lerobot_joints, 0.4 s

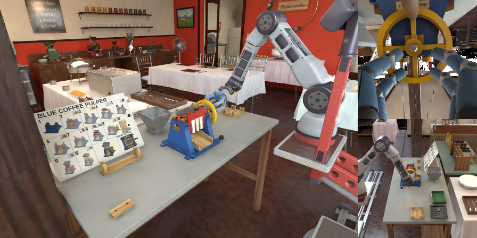R joints 7 37 119 76 74 116, 774 178 169, 1 94 -34, -100 2 2, 42, tips 18 -29 146, 18 29 146, -18 27 146, -18 -28 146. Torso joints 369. Base. Camera 108 1061 550, 67 -64 -38, -70 -71 -3
{"j1.pos": 6.9, "j2.pos": 37.2, "j3.pos": 118.8, "j4.pos": 75.9, "j5.pos": 74.2, "j6.pos": 116.0, "grip.pos": 34, "thumb_x.pos": 18.4, "thumb_y.pos": -29.0, "thumb_z.pos": 146.2, "index_x.pos": 18.4, "index_y.pos": 29.5, "index_z.pos": 146.3, "middle_x.pos": -18.4, "middle_y.pos": 27.4, "middle_z.pos": 146.0, "ring_x.pos": -18.4, "ring_y.pos": -27.7, "ring_z.pos": 146.2, "t1.pos": 368.8, "forward.pos": 0.0, "left.pos": 0.0, "turn_left.pos": 0.0}

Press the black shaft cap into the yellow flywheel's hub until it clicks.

{"j1.pos": 0.9, "j2.pos": 21.5, "j3.pos": 131.5, "j4.pos": 68.4, "j5.pos": 49.9, "j6.pos": 130.9, "grip.pos": 27, "thumb_x.pos": 18.4, "thumb_y.pos": -26.3, "thumb_z.pos": 145.7, "index_x.pos": 18.4, "index_y.pos": 25.2, "index_z.pos": 146.2, "middle_x.pos": -18.4, "middle_y.pos": 25.1, "middle_z.pos": 146.4, "ring_x.pos": -18.4, "ring_y.pos": -24.7, "ring_z.pos": 146.1, "t1.pos": 368.9, "forward.pos": 0.0, "left.pos": 0.0, "turn_left.pos": 0.0}
